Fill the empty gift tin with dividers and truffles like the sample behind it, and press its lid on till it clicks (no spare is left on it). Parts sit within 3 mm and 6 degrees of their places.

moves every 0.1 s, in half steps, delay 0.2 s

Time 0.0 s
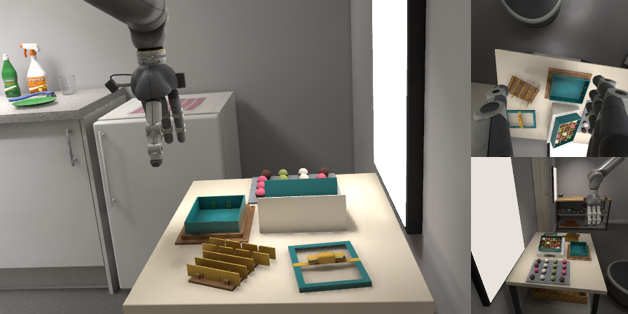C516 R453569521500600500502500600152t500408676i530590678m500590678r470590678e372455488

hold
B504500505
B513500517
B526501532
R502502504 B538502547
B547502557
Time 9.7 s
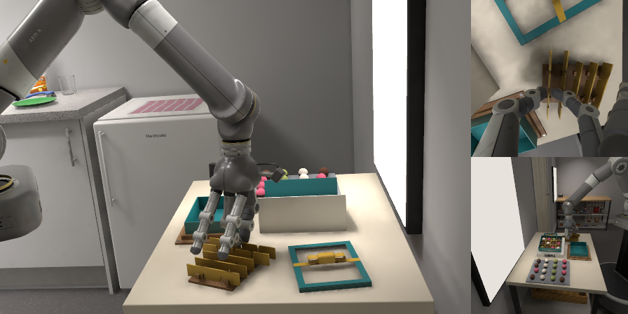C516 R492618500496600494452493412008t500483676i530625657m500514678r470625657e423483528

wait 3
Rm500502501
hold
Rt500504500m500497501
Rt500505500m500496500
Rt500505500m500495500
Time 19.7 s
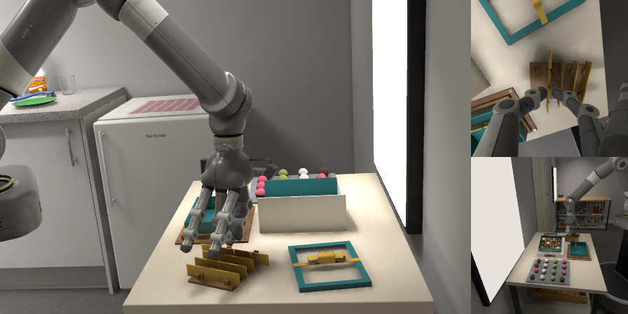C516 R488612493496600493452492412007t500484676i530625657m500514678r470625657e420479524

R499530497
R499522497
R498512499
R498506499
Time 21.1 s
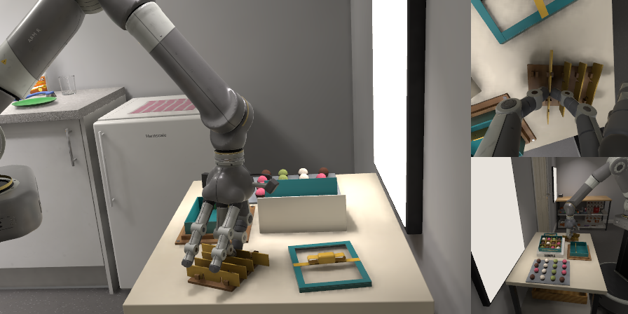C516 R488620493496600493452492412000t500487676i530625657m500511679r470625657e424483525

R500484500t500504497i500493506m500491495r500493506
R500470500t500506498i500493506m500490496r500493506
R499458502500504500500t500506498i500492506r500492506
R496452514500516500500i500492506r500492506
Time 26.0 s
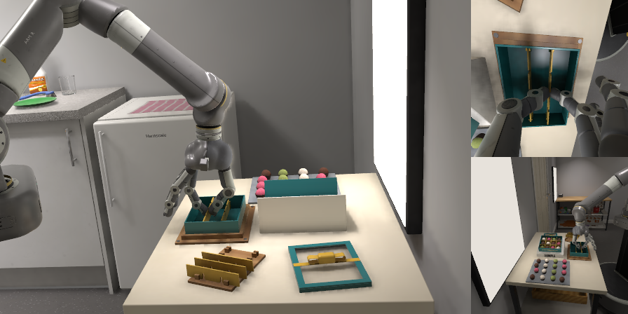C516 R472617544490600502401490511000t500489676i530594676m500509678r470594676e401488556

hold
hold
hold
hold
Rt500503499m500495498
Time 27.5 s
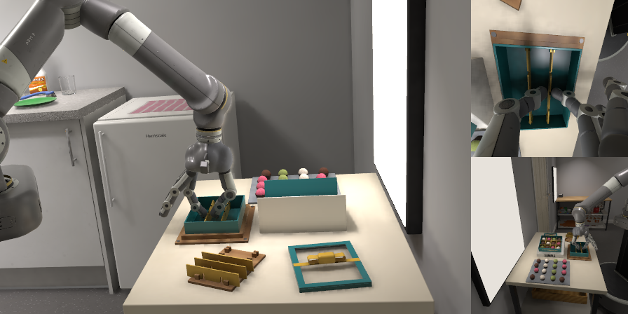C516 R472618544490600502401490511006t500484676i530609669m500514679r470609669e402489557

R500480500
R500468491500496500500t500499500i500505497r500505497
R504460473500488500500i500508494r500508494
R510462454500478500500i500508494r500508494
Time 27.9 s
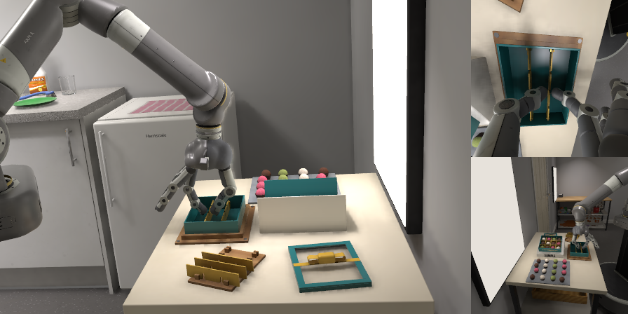C516 R473616544490600502401490511007t500484676i530614665m500514679r470614665e401488556

R515472434498466499500i500505495r500505495
R516484423498456499500i500504497r500504497
R515492421500452500500
R517496420500450500500
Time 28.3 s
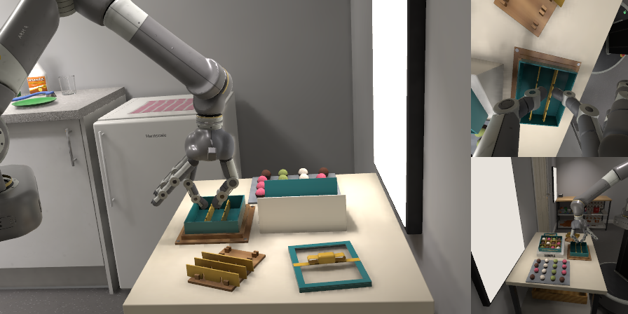C516 R474608534491600500401491494008t500483676i530622659m500514679r470622659e402482549

R517498424501450498500
R515500425501450498500
R514500423498450499500
R516502422498450499500
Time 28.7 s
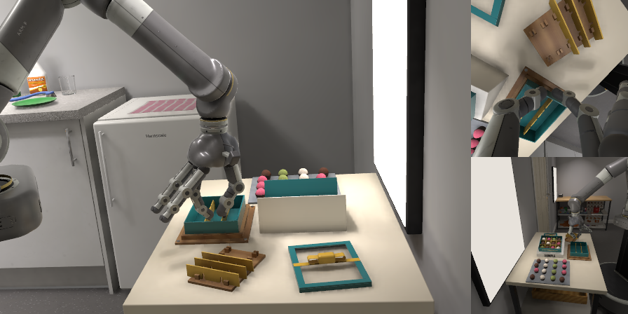C516 R478607517492600497410492456008t500483676i530624657m500514679r470625657e408478539

R517504420501450498500
R516508423501456498500
R513514433500464500500
R510518450500474500500
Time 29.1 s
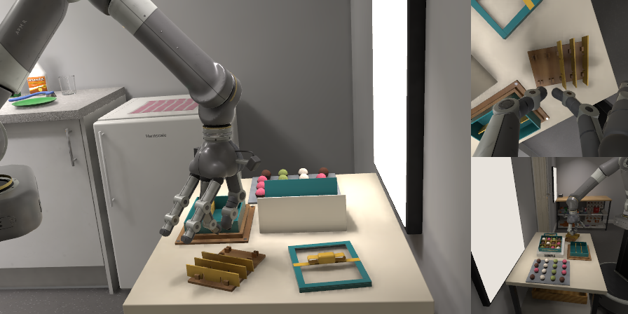C516 R482608499495600494434492425008t500483676i530624657m500514679r470624657e414476528

R506516468500484500500
R503510484498492499500
R500504496
hold
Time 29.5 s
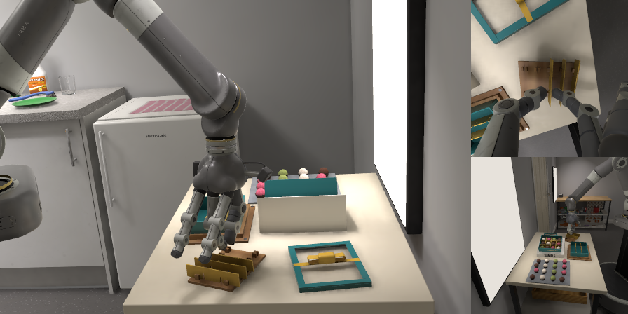C516 R484612487496600494452492412008t500483676i530624657m500514679r470624657e419477521

R500500500
hold
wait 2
R499510497
R498520495
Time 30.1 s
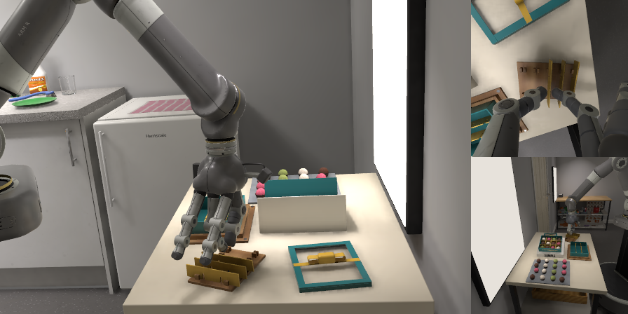C516 R484612487496600493452492412008t500483676i530624657m500514679r470624657e419477521

R495528496503500499500
R495530496
R499522497
R502512501
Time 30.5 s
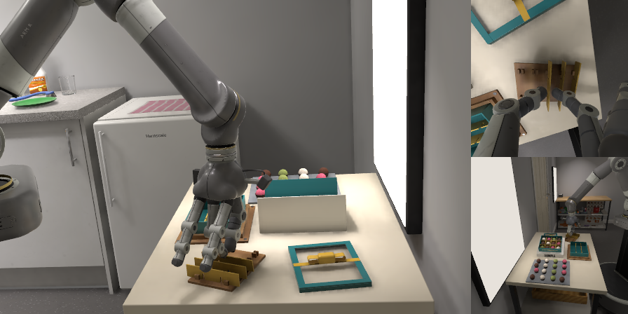C516 R484615486496600493452492412008t500483676i530624657m500514679r470624657e422479521

R500506500m500501500
Rm500502500
hold
hold
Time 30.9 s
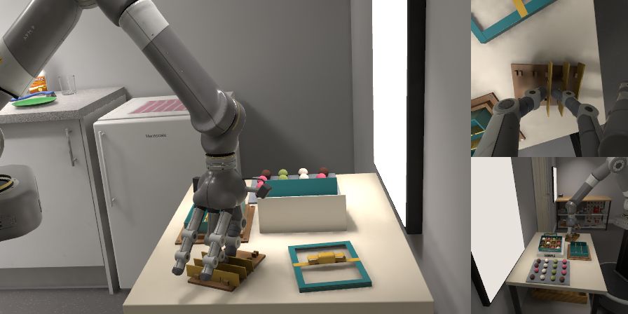C516 R484619486497600494452493412006t500483676i530624657m500512678r470624657e424480521

R500502500t500506500m500497501
R501502503
Rt500506500m500496501
R501498503t500502499m500498499
R500492500t500503498i500497502m500493497r500497502
R500484500t500505497i500493506m500490495r500493506
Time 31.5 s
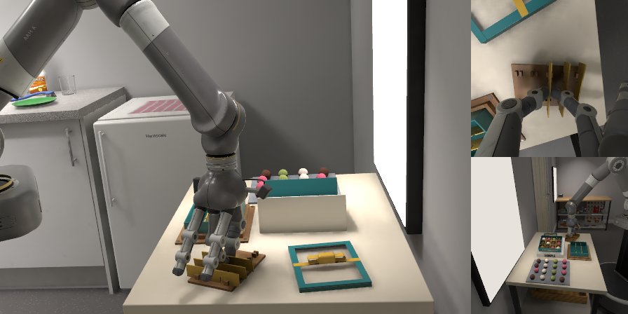C516 R484619486497600494452493412000t500487676i530624657m500511679r470624657e424480521

R500472500i500493506m500491496r500493506
R501462503t500506498i500492506r500492506
R499454513500496500500i500492506r500492506
R498452528500494500500i500492506r500492506
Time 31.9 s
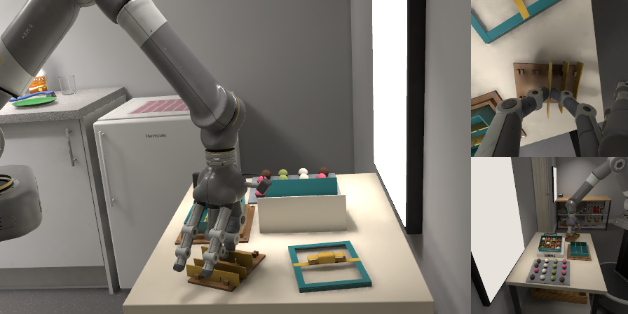C516 R484616486497600494452493412000t500488676i530619662m500509678r470619662e421479521

R494460550499490502500i500492505r500492505
R494472570499488502500i500492505r500492505
R494486585500486500500i500493504r500492505
R492494593500484500500i500492504r500492504
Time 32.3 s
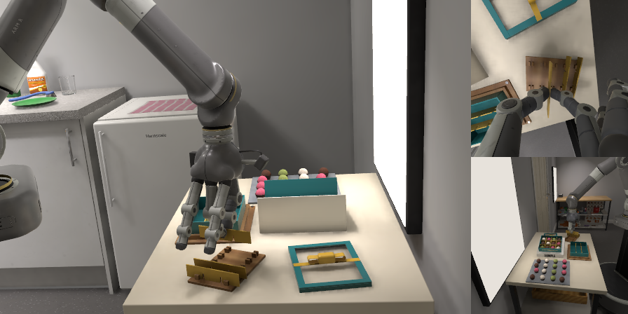C516 R483606493497600494457493410000t500488676i530610669m500510678r470610669e414474522

R491498595499482502500
R491500595500484500500i500494503r500496502
R491502595500484500500i500494503r500495502
R491500595500482500500
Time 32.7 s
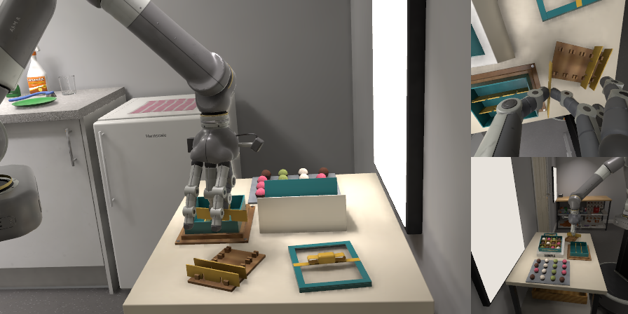C516 R482604513498600493468493406000t500488676i530600674m500510678r470599674e407472528

R493500596502484501500
R492502593502486501500
R493502587500486500500
R493504578500490500500
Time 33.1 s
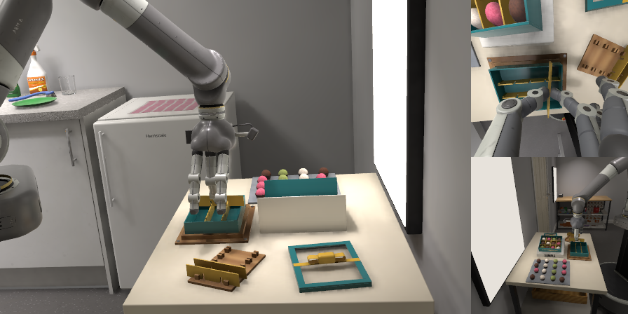C516 R480604532499600492479492403000t500488676i530595676m500510678r470595676e403474535

R495510557502494501500
R497516536503496499500
R500518515
R500514504
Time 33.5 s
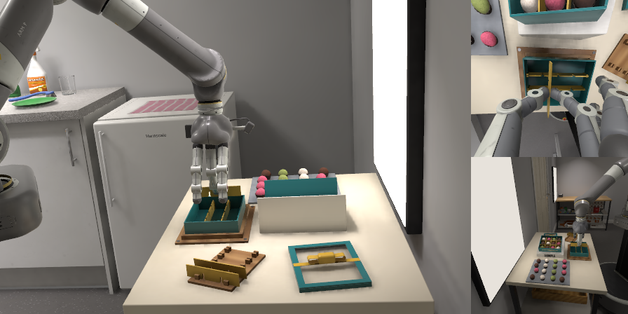C516 R478605551499600492488492401000t500488676i530595677m500510678r470595676e402477542

R500508500500500500500
hold
hold
hold
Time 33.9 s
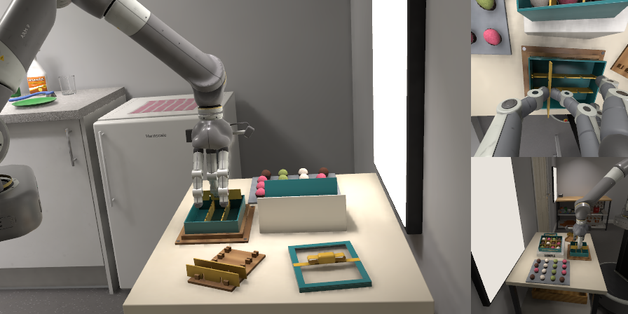C516 R478608554499600493489493401000t500488676i530595677m500510678r470595676e402478543

hold
R500500500497500501500
R499500502493500501500
R501502503493500501500
R501506503
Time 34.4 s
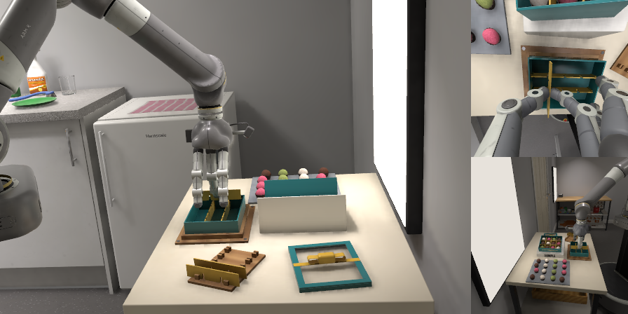C516 R478608553499600492489492401000t500488676i530595677m500510678r470595676e402479544

R500510500
R498512499
R498512499
R500512500
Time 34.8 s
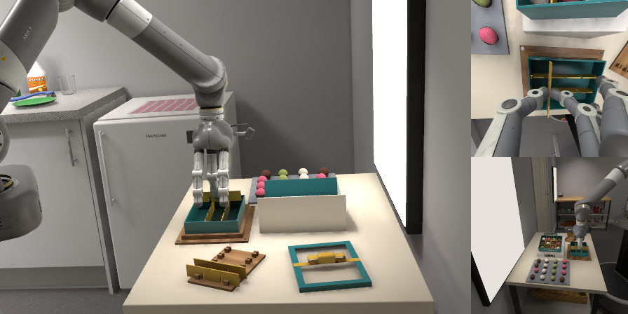C516 R478609554498599489489489401000t500488676i530595677m500510678r470595676e403480546

R500510500
R500510500
R500510500
R500512500
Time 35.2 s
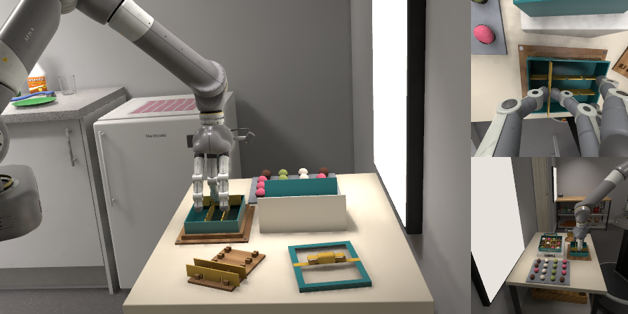C516 R478612554498599489489489401000t500488676i530595677m500510678r470595676e403481547

R500512500
R500510500
R500510500
R500510500
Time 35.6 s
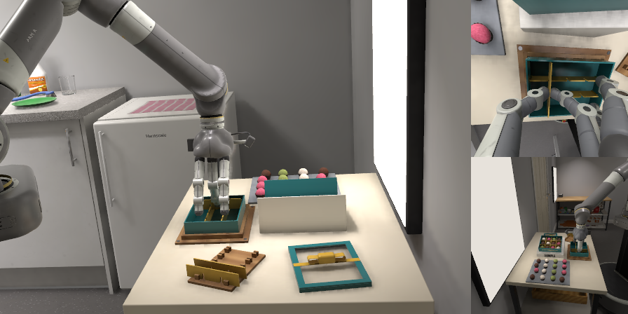C516 R478615554498599489489489401000t500488676i530595677m500510678r470595676e404483548

hold
hold
hold
hold
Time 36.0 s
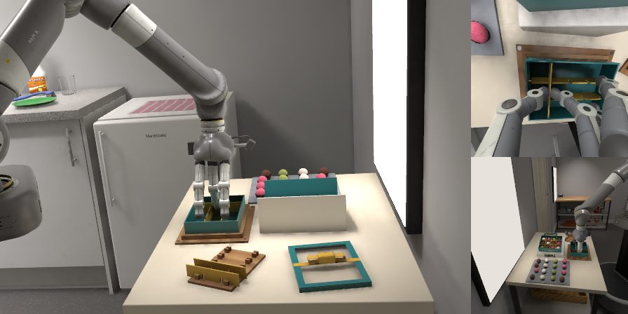C516 R478617554498599489489489401000t500488676i530595677m500510678r470595676e405484548

hold
Rt500503499m500494498
Rt500501500m500499500
Rt500499500m500501500
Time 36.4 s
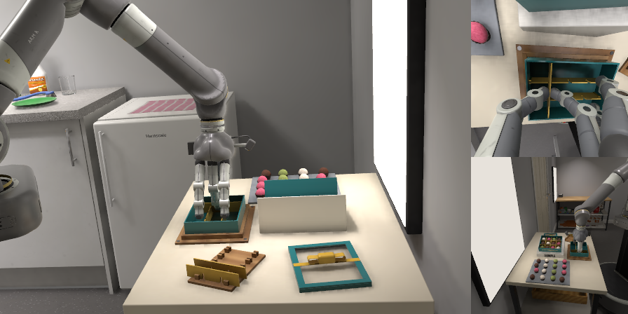C516 R478617554498599489489489401000t500488676i530595677m500510678r470595676e405484548

Rt500498500m500502500
Rt500496499m500503499
Rt500497500
Rt500497500i500506497r500505497
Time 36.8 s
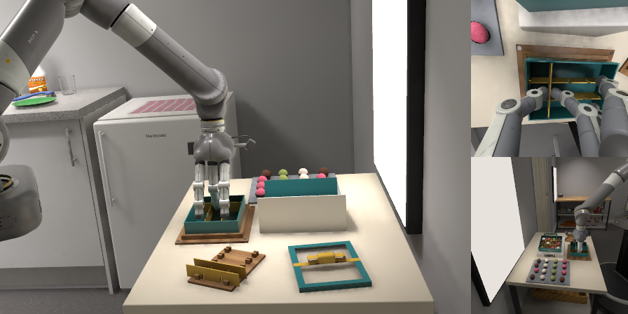C516 R478617554498599489489489401001t500487676i530595677m500512678r470595676e405484548

Ri500517491r500516491
R501496498i500520488r500517491
R499482497i500519487r500521487
R499468488i500514490m500501501r500515489
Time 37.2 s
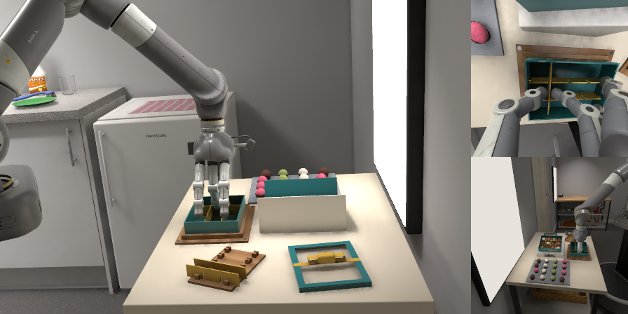C516 R478617554498599489489489401006t500484676i530605671m500514678r470604671e405484548

R500462467500502500500i500510492r500511491
R503466442500506500500i500506495
R505478418500510500500
R505488403502514501500r500502499
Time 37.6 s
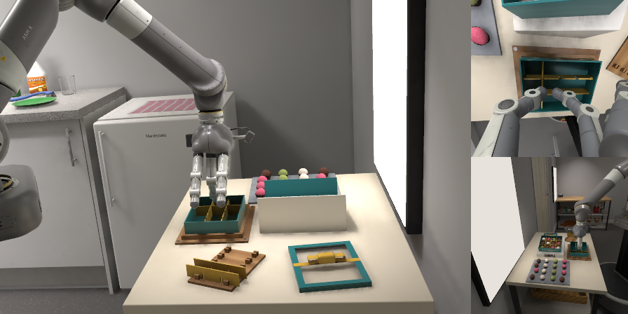C516 R478610549499599489487489401008t500483676i530622659m500515678r470622659e403480545

R503494398502516501500i500501499
R504498396500516500500
R503500398501518498500
R503500398503518499500
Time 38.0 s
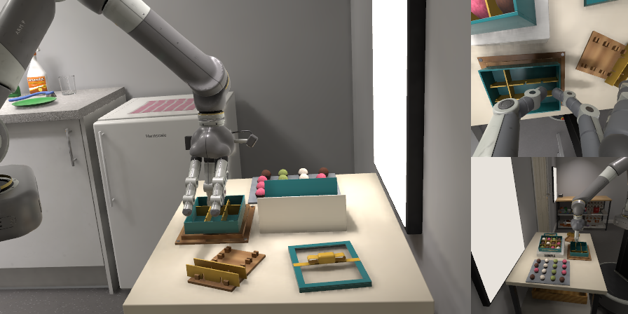C516 R479607527498600490477490403008t500483676i530624657m500515678r470625657e405475536

R503500398502518501500
R503500398500518500500
R503502398500516500500e524498458
R503506402501514498500
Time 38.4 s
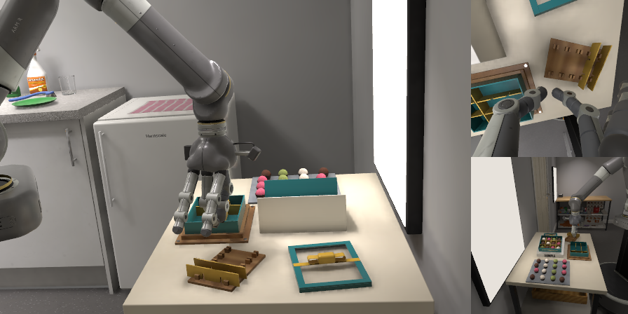C516 R480607507497600492465492407008t500483676i530624657m500515678r470625657e409473528

R504514416501512498500
R503518437500508500500
R501516459498506499500
R500512476
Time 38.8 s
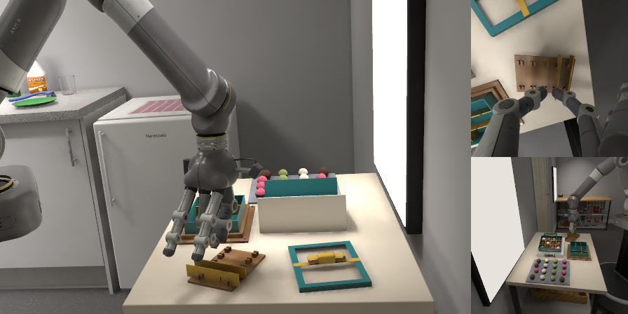C516 R481610484496600494454493411008t500483676i530624657m500515678r470625657e415474519

R500506491
R500502500500500500500
hold
hold
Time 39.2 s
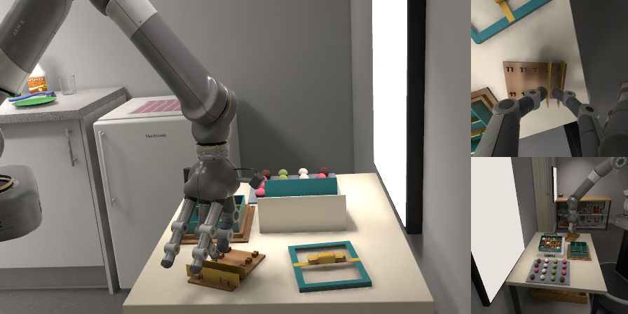C516 R481612480497600494452493412008t500483676i530624657m500515678r470625657e419475517

hold
R499510497
R499520497
R499528497
R496530498
R496522498
